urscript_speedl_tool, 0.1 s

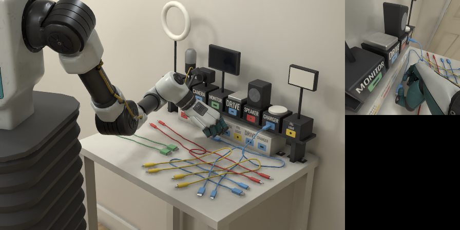R 147 778 1610, 31 88 35, 75 0 -66, 10, tips 18 29 106, 17 65 108, 6 43 74, -10 41 66, -21 39 60. Base. Camera 809, 0 41 91, 100 -1 0

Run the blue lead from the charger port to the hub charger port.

speedl(in_tool([0.038, 0.006, 0.076, 0.00, 0.00, 0.00]), a=5)
rq_move(238)
set_thumb([0.005, 0.054, 0.000])
set_index([0.010, -0.049, -0.001])
set_middle([0.000, 0.000, 0.000])
set_ring([0.000, 0.000, 0.000])
set_little([0.000, 0.000, 0.000])
set_base([0.000, 0.000, 0.00])
